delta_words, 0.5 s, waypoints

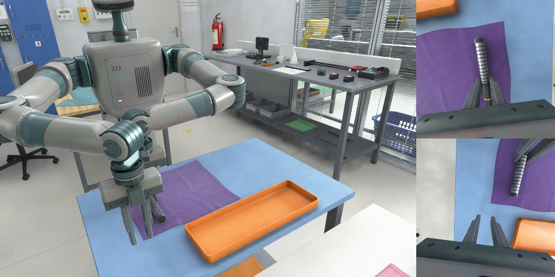R -189 501 520, 0 100 0, 87 0 49, 30. L -214 546 728, 0 100 -1, -87 -1 -49, 24. Base. Camera 562, -2 43 90, 100 5 0

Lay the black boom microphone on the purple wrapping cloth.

R right 0 L up 3 open 18 B500500500
